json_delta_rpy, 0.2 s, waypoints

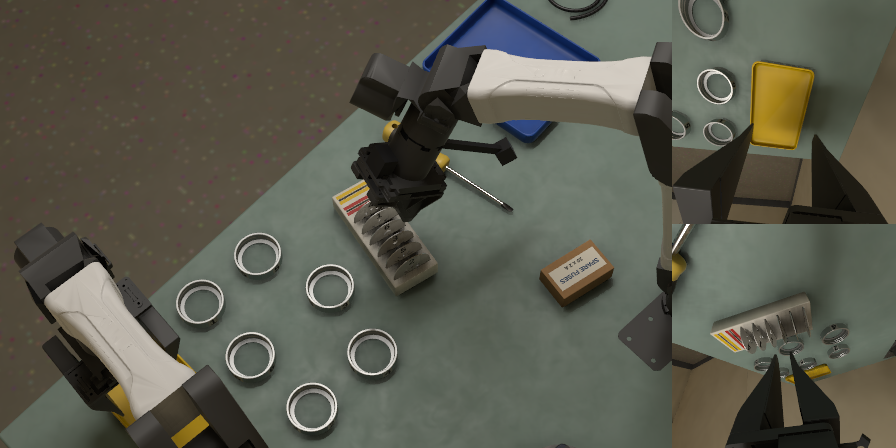R 368 -96 102, 8 48 -87, -96 26 6, 16. L 397 293 114, 0 -1 -100, 0 100 -1, 75. Camera -159 345 1343, 40 -26 -88, -65 -75 -8

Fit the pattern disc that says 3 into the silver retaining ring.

{"right": {"position": {"x": -0.6, "y": 4.4, "z": -4.5}, "rotation": {"roll": 1.2, "pitch": -1.3, "yaw": 4.0}}}
